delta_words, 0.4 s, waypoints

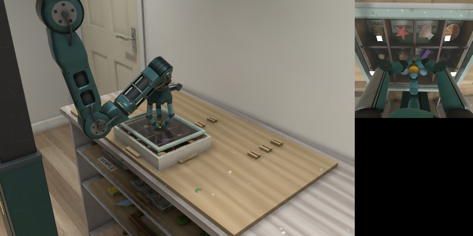R -70 595 1155, 0 100 0, 15 0 -99, 9, tips 0 -13 151, 10 6 151, -11 6 151. Base. Camera 694, 0 45 90, 100 1 0

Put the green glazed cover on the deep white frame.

R right 1 down 9 near 1 tipaway 0 close 3t500519490i479485484m521483484 B500500500
